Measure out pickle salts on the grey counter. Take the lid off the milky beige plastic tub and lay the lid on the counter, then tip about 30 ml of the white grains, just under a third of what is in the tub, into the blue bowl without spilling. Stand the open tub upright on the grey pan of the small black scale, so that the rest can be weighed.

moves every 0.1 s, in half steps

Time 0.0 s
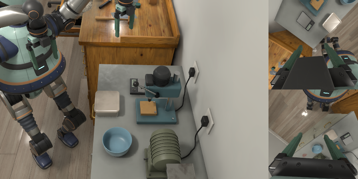C547 R421678448500600500568499573080e354634428 L496676505500600500433500426080e466642564

R500500500500500500460
R488512497508508510460 L504502517500498500500
R470530495519520525460 L510506545498496502500
R459542493527528533460 L517508578495492503500
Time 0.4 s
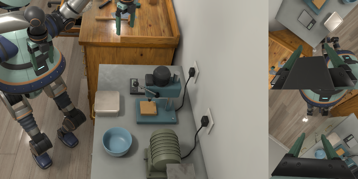C547 R418681447492599507573501568059e355636426 L497677509500600499434499425080e466643568

R454548494528532537463e506526464 L521510605495490505500
R458546495528534537500e507526469 L524512618495490505500e484532589
R464544494526534539500 L526514627495488505500e464522584
R474542490524536538500 L526516629493488505500e458520577
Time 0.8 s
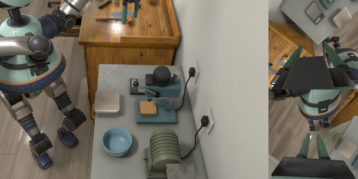C547 R409693445468588536588514546022e356642419 L503680538496600493442492419080e463650587

R482544488520540537500 L526524629492490506500e466530570
R492542490519540535500 L523552606487498511500e491564566
R497544493519540535500 L516590573476512517500e518606564
R503542497517538533500e509550461 L511610533471522520500
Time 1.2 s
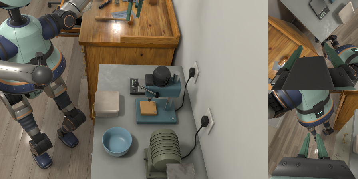C547 R407702443460571558592534521022e359649412 L508695557486597478441474424080e461665602

R506538499514536528500e505554460 L503606503473526519500
R508536500515534526500e502554464 L498598483476526517500
R518534510517534522500e503554468 L491586457476530515500
R529534519520536521500e503558470 L488580434476536513500
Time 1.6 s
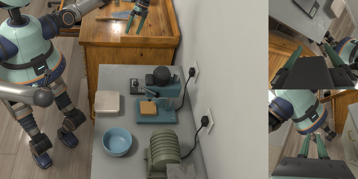C547 R410710445466555576587550503022e360661404 L507715550468588465430453446080e468687604

R535534524522538521500e504554474 L483578414476540513500e547594455
R547534529524542522500e503550478 L478574401476544513500e546580443
R553536530526546520500e495560476 L470560389477546509500e544560432
R554538525526546520500e489560477 L462544380480546506500e546540426
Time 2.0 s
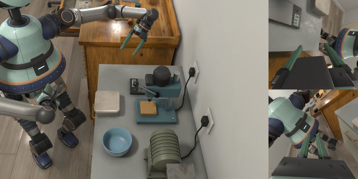C547 R421718451486535593575565487022e361674399 L501730528448578465422440481080e478705592

R554538516526548522500e488550483 L454530377483548504500e544526416
R553540510522548521500 L454524379485548503500e538512412
R552544504521548523500 L447518381488548499500e536504404
R554544496521548523500 L440508386491548496500e531490400
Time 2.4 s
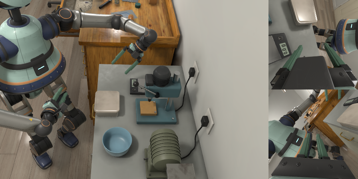C547 R432727453516518597555580476022e358684395 L490734501437575480422439516080e487709572

R558540489521548523500 L435502391495548493500e524480395
R565536476523550524500 L429498389498550489500e517468381
R568532464525548524500 L429496396504550484500e507446379
R569530460525548524500 L428492403507550477500e494434372
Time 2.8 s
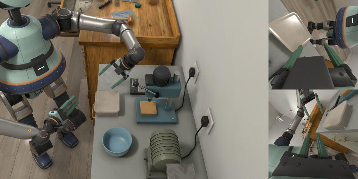C547 R447735447547507588530592477022e356693394 L475734478442581505429446545080e491701546

R560524469523546524500e497516497 L434488411511544470500e476424369
R547518484524544528500e481520496 L439480408514542464500e452408358
R534516495524542530500e467526492 L453474409516538458500e426402358
R529510500526544531500e464526494 L466464406515532452500e398410362
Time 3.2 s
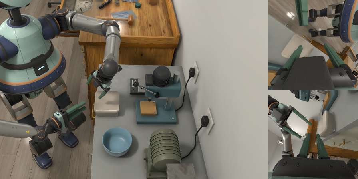C547 R456739444570505572506599487022e353698393 L464730460467590527432457560080e480682515

R520506502519534523500 L482464418510524447500e394430390
L494474437504518446500e410454426
R502502500502504502500 L505484452498514444500e433466454
L510492463493512443500
